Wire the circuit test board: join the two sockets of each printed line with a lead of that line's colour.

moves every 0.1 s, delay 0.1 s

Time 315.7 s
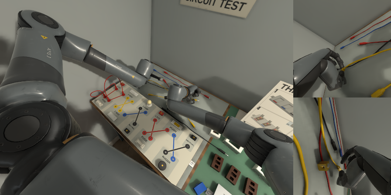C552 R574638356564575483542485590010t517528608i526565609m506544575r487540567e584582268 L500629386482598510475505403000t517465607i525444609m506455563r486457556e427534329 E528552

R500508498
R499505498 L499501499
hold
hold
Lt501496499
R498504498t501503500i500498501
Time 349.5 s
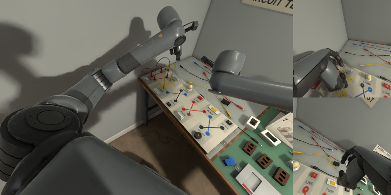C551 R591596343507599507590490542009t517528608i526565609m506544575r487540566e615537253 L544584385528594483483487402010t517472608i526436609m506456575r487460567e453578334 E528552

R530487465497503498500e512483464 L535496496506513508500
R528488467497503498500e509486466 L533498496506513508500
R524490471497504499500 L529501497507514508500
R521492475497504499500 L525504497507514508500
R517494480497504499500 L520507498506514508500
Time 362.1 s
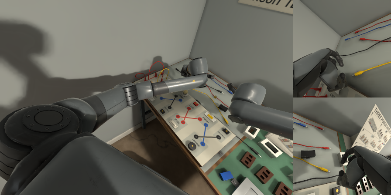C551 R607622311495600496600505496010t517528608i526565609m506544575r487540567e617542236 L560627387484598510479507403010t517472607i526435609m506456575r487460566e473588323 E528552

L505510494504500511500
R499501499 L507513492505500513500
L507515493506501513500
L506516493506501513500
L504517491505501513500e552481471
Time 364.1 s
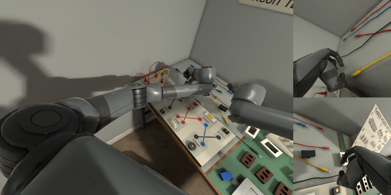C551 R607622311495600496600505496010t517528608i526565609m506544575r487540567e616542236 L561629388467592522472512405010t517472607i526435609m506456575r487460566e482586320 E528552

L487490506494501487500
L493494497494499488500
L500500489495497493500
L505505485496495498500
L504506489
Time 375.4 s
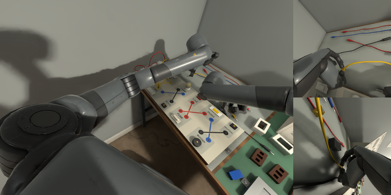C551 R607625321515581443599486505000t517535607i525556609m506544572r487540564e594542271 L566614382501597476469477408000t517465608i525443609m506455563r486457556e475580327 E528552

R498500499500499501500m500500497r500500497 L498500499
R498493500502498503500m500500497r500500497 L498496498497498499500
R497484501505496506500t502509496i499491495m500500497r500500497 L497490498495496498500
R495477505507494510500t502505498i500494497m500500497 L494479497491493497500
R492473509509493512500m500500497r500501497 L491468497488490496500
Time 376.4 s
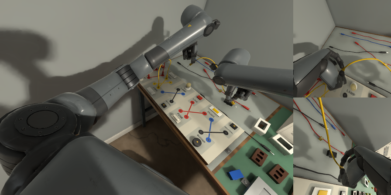C551 R599607332496593465596514526000t517535607i525556609m506545563r487542557e602530260 L558590380520587455491456411000t517465608i525443609m506455563r486457556e473573331 E528552

R478485529511493513500r500501500e502500498 L472465494494489496500t502492496i500508495
R476487531511493514500t502505498e501504500 L470467494496489495500t502491496i499509495e492489506
R474490532510493514500t502506498i500493496 L468471494498489495500t502490495i499510494e483487509
R474493532510493513500t502507497 L466476494499490495500e478487509
R474495531511493513500t502509497i500492495 L466479494500490495500t502489495e475487507
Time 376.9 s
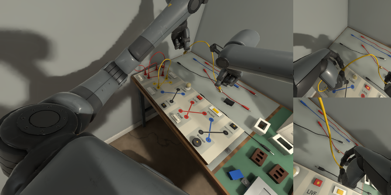C551 R586599350475595481585531543000t517534608i525555609m506545563r486543557e601529261 L544571378537582456506451413000t517465608i525444609m506455563r486457556e462572334 E528552

R475497530511494514500t502510496i499491494 L466485493501490495500e471488505
R476499530511494514500t502511495i499490493 L466490493502491494500e467491502
R477502528511494513500 L466498494504492493500e464493499
R477503527512494513500 L466505494505492493500e462495495
R478505525512494514500 L468513494506492492500e466504490
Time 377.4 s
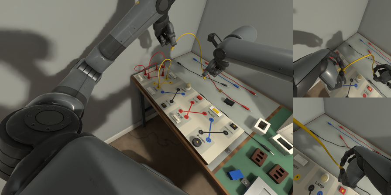C551 R572598367453588495569540560000t517535608i525556609m506545563r486543557e599535265 L527565375553579469516455412000t517464608i525444609m506455563r486457556e437570334 E528552

R480506522512494514500 L470521494508493492500t503493497i500508496
R483507519512495513500 L473530495509493491500t503492496i499509495
R486507516511495513500 L476539495510493490500t503491496i499510494e479535472
R488507512511495513500 L480547496511494490500t502489495i499511493e484538468
R490506508511495512500 L484552497511496490500
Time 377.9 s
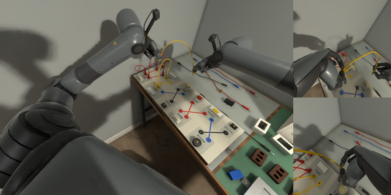C551 R563599379432573505551541576000t517535608i525556609m506545563r486543557e598545267 L514579373568572491522468408000t517465608i525444609m506455563r486457556e413582319 E528552

R493505504510496510500 L488555497511497490500t503489495
R495503502508497508500t502509496i499491494 L492553498510497491500
R497502500505498506500t502505497i500494496 L495546498508497493500
R498501499503499503500t502504498i500495497 L497536499506498495500
R498500499 L498520499504499497500
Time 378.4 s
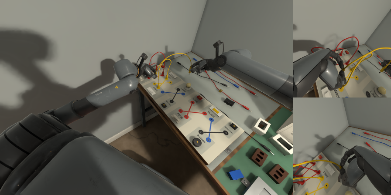C551 R560600381421561511539536585000t517534608i525555609m506545563r486543557e600553265 L510605372578562508524482405000t517465608i525444609m506455563r486457556e403598295 E528552

Lt502491496i499509494
R497501498500500500500 Lt502494497i499506496
Lt502496498
hold
Lt502495498i500505497
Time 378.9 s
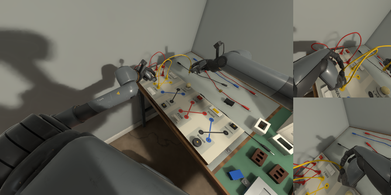C551 R560601381421560511539536585000t517534608i525555609m506545563r486543557e600554264 L510608372579560510524484404000t517465608i525444609m506455563r486457556e403601291 E528552

L497501501
hold
L497502501
Le509500513
L497501500
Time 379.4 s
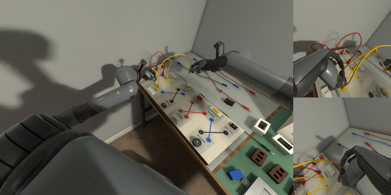C551 R560601381421560511539536585000t517534608i525555609m506545563r486543557e600554264 L510609372579560510524484404000t518465608i525444609m506455563r486457556e403601292 E528552

hold
L498505501t501494498i499506497
R498500499 L499511502501500500500
L499513502502500500500t501493497
L498512501
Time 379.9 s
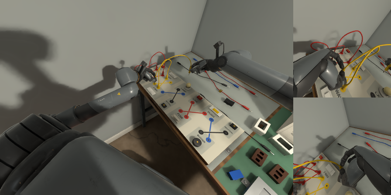C551 R560601381421560511539536585000t517534608i525555609m506545563r486543557e600554265 L510611373579561510524485404000t518465608i525444609m506455563r486457556e403601292 E528552

L497509500i500506496
L496507500500500499500
L495506500
L495505500500500500500
L496503500500500504500
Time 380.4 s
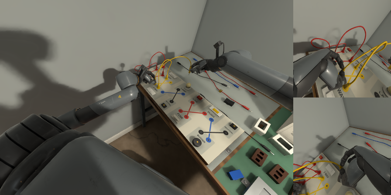C551 R560601381421560511539536585000t517534608i525555609m506545563r486543557e600554265 L509615373579560511524486404000t517465608i525444609m506455563r486457556e403602289 E528552

L496501500500500510500
L497500499499500513500
L497500499499500514500
L496501500500500511500
L497501500500500505500
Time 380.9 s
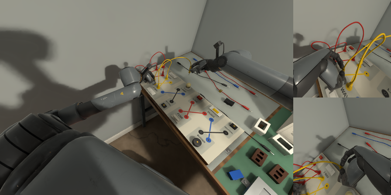C551 R560601381421560511539536585000t517534608i525555609m506545563r486543557e600554265 L508615373566575510526490404000t517465608i525444608m506455563r486457556e403599296 E528552

L497501500
hold
L497501500500500500500
hold
L498502500500500499500t502490495i499509495
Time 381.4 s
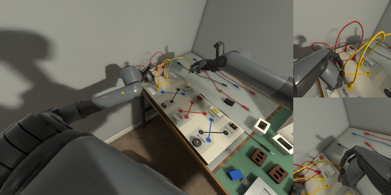C551 R560601381421560511539536585000t517534608i525555609m506545563r486543557e600554265 L508615373564577510526491404000t517465608i525444608m506455563r486457556e404598297 E528552

L498504500500500497500t502488494i499511494
L498506500500500497500t503488494
L498507500500500498500t503487494i499511493
L498507500t503485492i499513491
Lt504482490i499515490
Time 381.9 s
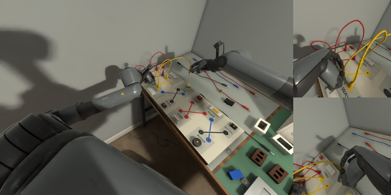C551 R560601382421560511539536585000t517534608i525555609m506545563r486543557e600554265 L508617373566574510526490404000t517465608i525444609m506455563r486457556e404599296 E528552

Lt504480488i499517488
Lt505478486i499519486
Lt505476485i498521484
Lt502487493i499512493
L498501500t501500500i500501500
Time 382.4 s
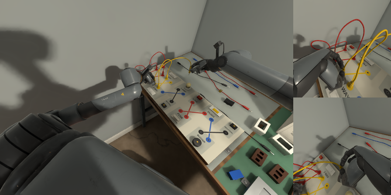C551 R560601382421560511539536585000t517534608i525555609m506545563r486543557e600554265 L508617373566574510526490404000t517465608i525444609m506455563r486457556e404599296 E528552

L498500500500500501500t500501500i500499500
L498499500500500503500t500502500i500498500
L498498500499500506500t500503500i500497500e515496523
L498495500499500511500t500503500i500497500
L498494500499500515500i500496500m500501504r500501504
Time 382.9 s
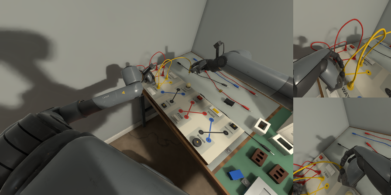C551 R560601381421560511539536585000t517534608i525555609m506545563r486543557e600554265 L508616373560579509527491404003t517468608i525442609m506455563r486457556e404598298 E528552

L499494500499500516500t500501499m500500506r500503506
L499495501499500516500m500500506r500502507
L499495500498499516500m500500506r500501505
L499495500498499516500m500501505r500500504
L499495500499500516500
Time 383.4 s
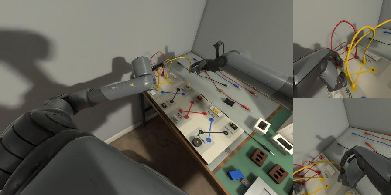C551 R560601381421560511539536585000t517534608i525555609m506545563r486543557e600554265 L508613373534594507529497404005t517469607i525439609m506456572r487460564e412593311 E528552

L499496500499500512500m500500502
Lr500500501
hold
hold
hold
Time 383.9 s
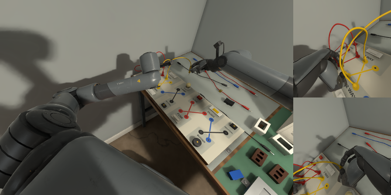C551 R560601381421560511539536585000t517534608i525555609m506545563r486543557e600554265 L508611373520598506529500404005t517469607i525439609m506456575r487460567e418590317 E528552

hold
hold
L498502500
hold
L497502499500500500500
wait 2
L500502500t500497500i500503500
L502503500500500499500t500495500i499505500
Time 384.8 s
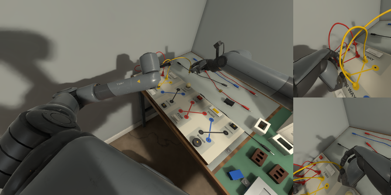C551 R560601381421560511539536585000t517534608i525555609m506545563r486543557e600554265 L508612373520598506529500404005t517469607i525439609m506456575r487460567e417590317 E528552

hold
Lt500497500i499505500
Lt500498500i500505500
Lt500497500i500505500
L498503500t500496500i500505499
